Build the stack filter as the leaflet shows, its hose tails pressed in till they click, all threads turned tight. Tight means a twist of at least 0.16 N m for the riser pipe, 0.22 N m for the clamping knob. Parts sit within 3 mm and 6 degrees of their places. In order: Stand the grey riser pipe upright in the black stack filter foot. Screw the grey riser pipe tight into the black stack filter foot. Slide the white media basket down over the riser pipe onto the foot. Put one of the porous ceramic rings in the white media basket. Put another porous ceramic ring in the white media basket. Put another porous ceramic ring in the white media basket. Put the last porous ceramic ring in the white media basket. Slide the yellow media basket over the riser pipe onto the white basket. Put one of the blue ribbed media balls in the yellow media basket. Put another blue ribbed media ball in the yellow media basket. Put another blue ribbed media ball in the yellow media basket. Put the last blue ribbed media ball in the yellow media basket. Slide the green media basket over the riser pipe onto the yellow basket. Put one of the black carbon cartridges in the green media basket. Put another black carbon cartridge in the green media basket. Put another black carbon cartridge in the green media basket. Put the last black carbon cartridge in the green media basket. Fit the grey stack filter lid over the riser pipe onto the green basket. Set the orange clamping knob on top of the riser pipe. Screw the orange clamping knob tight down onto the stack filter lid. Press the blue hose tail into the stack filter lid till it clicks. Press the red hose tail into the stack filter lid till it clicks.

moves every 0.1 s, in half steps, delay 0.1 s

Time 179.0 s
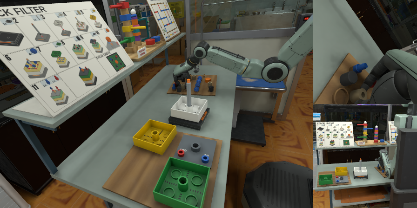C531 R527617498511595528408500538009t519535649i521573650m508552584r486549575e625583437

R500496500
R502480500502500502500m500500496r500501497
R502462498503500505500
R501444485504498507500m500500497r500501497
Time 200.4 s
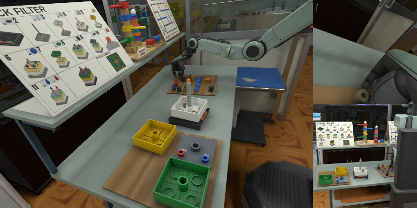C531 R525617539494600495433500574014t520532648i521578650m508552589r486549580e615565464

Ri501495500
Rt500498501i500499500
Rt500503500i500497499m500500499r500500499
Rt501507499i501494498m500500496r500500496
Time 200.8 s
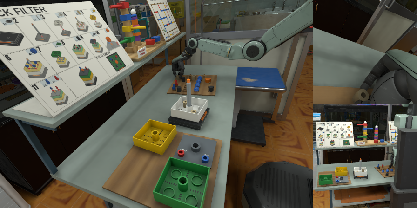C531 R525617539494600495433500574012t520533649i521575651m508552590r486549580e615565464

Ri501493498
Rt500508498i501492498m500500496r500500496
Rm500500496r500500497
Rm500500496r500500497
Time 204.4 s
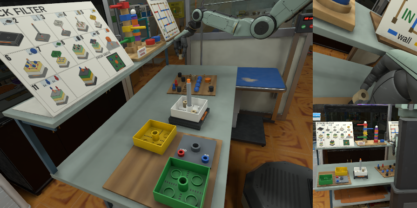C531 R531579537494600495433500574010t519534649i521573650m508554576r486551567e619539462

hold
R499480496
R500468490
R502472469500504500500
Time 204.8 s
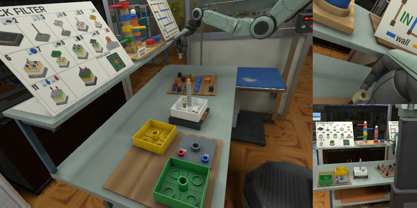C531 R530577536494600495433499574010t519534649i521573650m508554576r486551567e619539462

R503486446500508498500
R504498420502510498500
R505506403502510498500
R505512395500512498500
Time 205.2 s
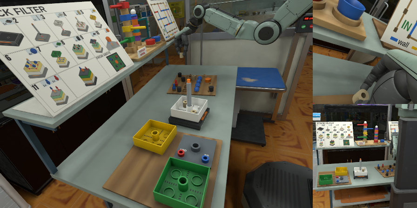C531 R531575520495600497438499579010t519534649i521573650m508554576r486551567e621546451

R505512395500512498500t503508498
R505514395499512496500
R505514395499512496500
R507514394500512498500
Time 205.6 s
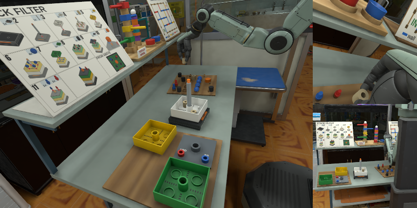C531 R532577500495600498445500584010t521534649i521573650m508554576r486551567e624552441

R507512394500512498500
R504512393499512496500
R505512395499512496500t500507498
R505514395499512496500
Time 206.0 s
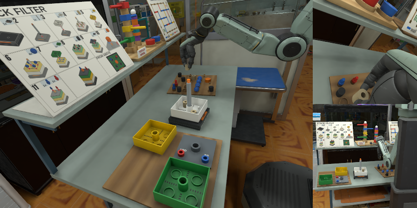C531 R533579477496600499453499589010t521534648i521573650m508554576r486551567e628556429

R505514395500512498500
R505514395500512498500
R505512395499512496500
R505512395499512496500
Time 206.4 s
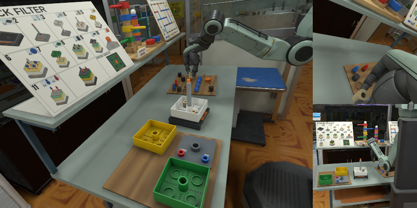C531 R534582451498600500463499593010t520534648i521573650m508554576r486551567e631558418

R505514395499512496500
R504520401499512496500
R504528409500510498500
R503544428500508498500
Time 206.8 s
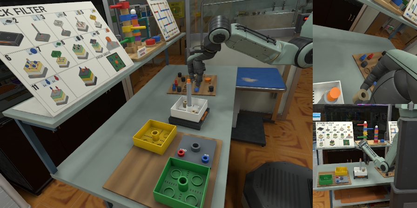C531 R535586432499600500471499596010t520534648i521573650m508554576r486551567e630558412

R502556451498506498500
R501560473
R500556490
R501544496
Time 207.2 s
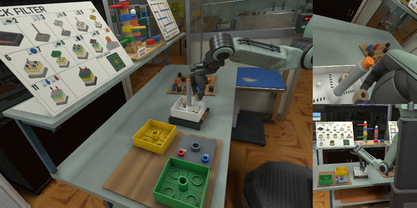C531 R536598422500600500475500597010t520534648i521573650m508554576r486551567e631558408

R502530498500500500500
hold
R500504500
hold
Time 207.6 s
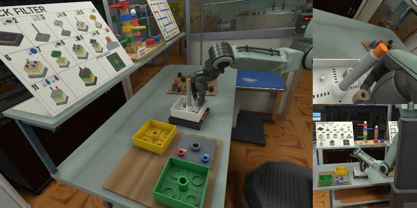C531 R536603422500600500475500597010t520534648i521573650m508554576r486551567e632558408

hold
R500504502
R500508502
R502512502
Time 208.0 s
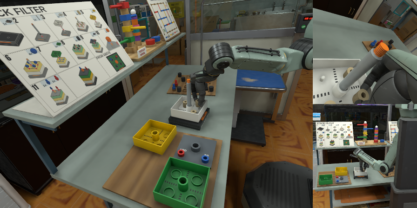C531 R536604422500600500475500597010t520534648i521573650m508554576r486551567e632558408

R500512500
R500510500
R500508500
hold
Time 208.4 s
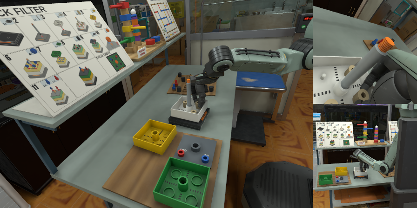C531 R536607422500600500475500597010t520534648i521573650m508554576r486551567e632559408

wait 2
R500500500t500504499i500496499
Rt501500500i500499500
Rt500499500i500501500
hold
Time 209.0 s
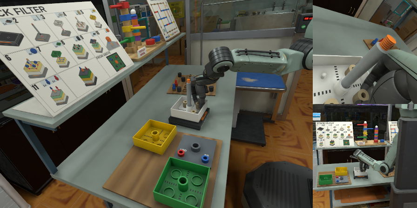C531 R536607422500600500475500597011t520533648i521574650m508554576r486551567e632559408

Rt500499500i500501500
Rt500499500i500501500
Rt500497500i500503500
Rm500500501r500500501
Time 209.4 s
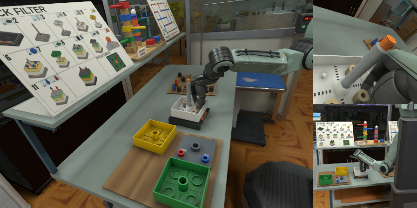C531 R536607422500600500475500597014t520532648i521575650m508554576r486551567e632559408

Rt500499500i499505500m500499506r500498505
Rm500500505r500499506
R500498500m500501504r500498505
R500492500i499503500m500500503
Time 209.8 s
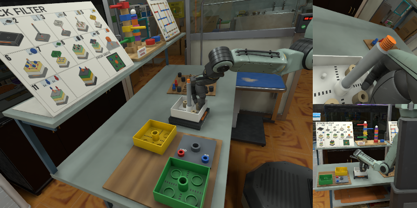C531 R536607422500600500475500597016t520530648i521579650m508553580r486550571e632559408

R498482502
R498470502t500501500m500500502r500500502
R502458510t500498500i500502500m500500503r500500504
R504452522500500498500r500500504
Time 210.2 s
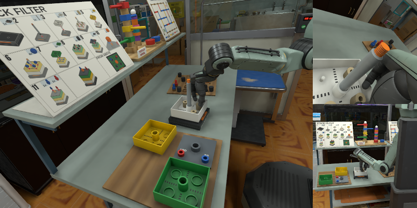C531 R535603422500600500475500597018t520530648i520582650m508553583r486549574e632558408

R507460543501502496500m500500503r500500504
R510478567503504493500m500500503
R511494583502504491500
R513504593502502491500m499500502
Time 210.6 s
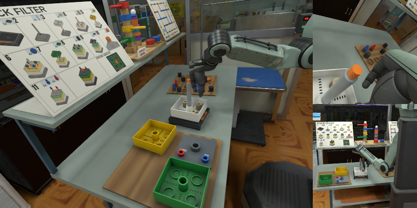C531 R537595432503600501476500597021t520529648i520583650m508553587r486549579e631558411

R514510597503502493500m499500502
R516512597503504493500
R515512595503504493500
R514510597503504493500
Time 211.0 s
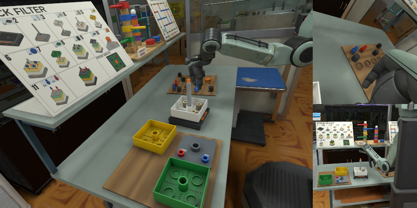C531 R541597452509600501478501598021t520529648i520584650m508553589r486549579e631558417

R514510597504504491500
R514510595504504491500
R514512595503504493500
R514512597503504493500
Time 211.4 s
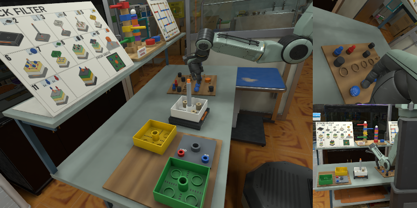C531 R544599474515599502481501598021t520529648i520584650m508553589r486549579e628557424

R514510597503502493500
R514510595503502493500
R514510595505504493500
R514512595505504493500
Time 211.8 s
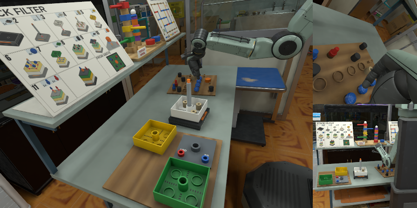C531 R548602495521598502483501599021t520529648i520584650m508553589r486549579e625554432

R514510595503504493500
R514510597503504493500
R513510591503502493500
R510508578503502493500
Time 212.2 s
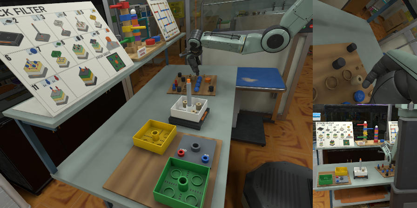C531 R552604516527596503487501599021t520529648i520584650m508553589r486549579e620548442

R507506556
R505504534502500498500
R502502518
hold
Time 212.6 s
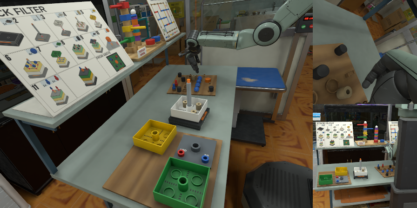C531 R554606529531595503488501599021t520529648i520584650m508553589r486549579e616543450

hold
hold
R491514498i500499500
R485530499t500504500i500495499m500500499r500500499
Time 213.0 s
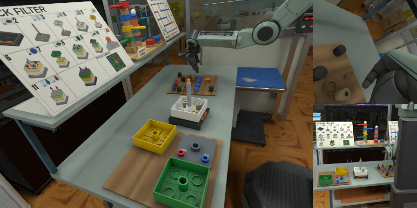C531 R554606530531595503488500599021t520529648i520584650m508553589r486549579e616543451

R487536499t500501500i500499500m500500501r500499500
R491538498t500501500i500498500m500500501
R494532499i500501500r500500501
R498524500
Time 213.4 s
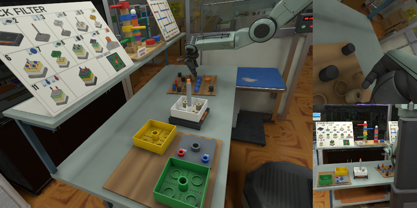C531 R552614530531595503488501599018t520530648i520582650m508553590r486548579e612540452

R500512500
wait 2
Rt500501500
Rt500504500i500497500
hold
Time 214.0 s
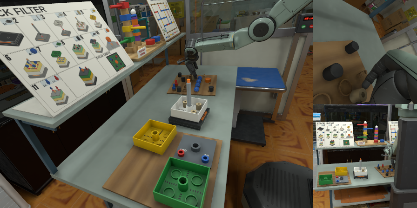C531 R552616530531595504488500599018t520531648i521582650m508553590r486549580e612539453

Rt500504500i500497500
Rt500503500i500496500
Rt500503500
Rt499503500i500496500
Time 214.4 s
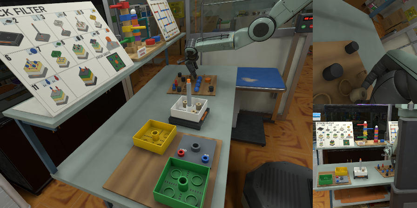C531 R552616530531595503488500599012t520535648i521579650m508553590r486549580e612539452

Rt500499500i499500500
Rt500503499i500496499m500500498r500500498
Rt501506498i501493498m500499496r500500496
hold
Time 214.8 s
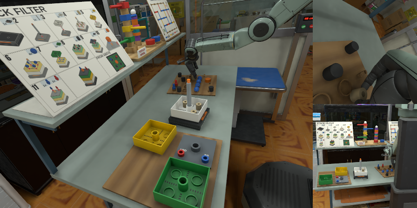C531 R552616530531595504488500599010t520536648i521577650m508553589r486549579e612539452

Rt500507499m500500496r500500496
Rm500500496r500500497
Rm500500496r500500497
Rm500500496r500501497
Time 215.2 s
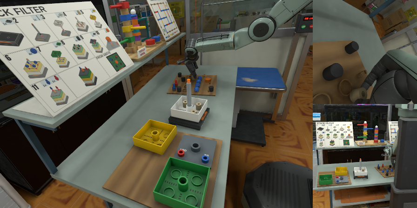C531 R552616530531595504488500599009t520537648i521576650m508552584r486549575e612539453

R500496500
R500482500502500502500t501506498m500500496r500501497
R501464496505500505500
R499448486506500507500m500500497r500501497
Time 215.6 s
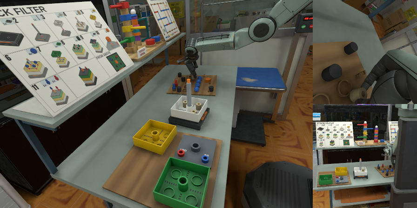C531 R551615530530595504488500599009t520537648i521576650m508552580r486550571e612540452

R494442473506500507500m500501498
R486446450504500507500
R480456431501498506500m500501498r500501499
R474462415501496504500
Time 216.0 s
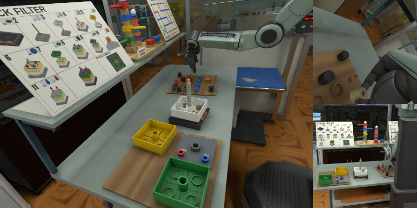C531 R549602522524597508487494599009t520537648i521576650m508553577r486551568e618547443

R473464410498496502500
R473466408498498502500
R473466408499498504500
R472466406499496504500
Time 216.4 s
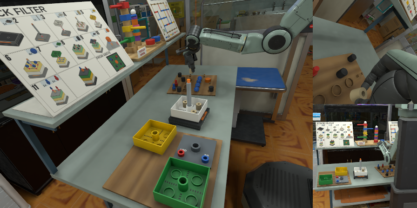C531 R543594503520597509485494599009t520537648i521576650m508554575r486552568e619550434

R471466408497496505500
R471466408497498505500
R473466408499498504500
R473464408498496502500
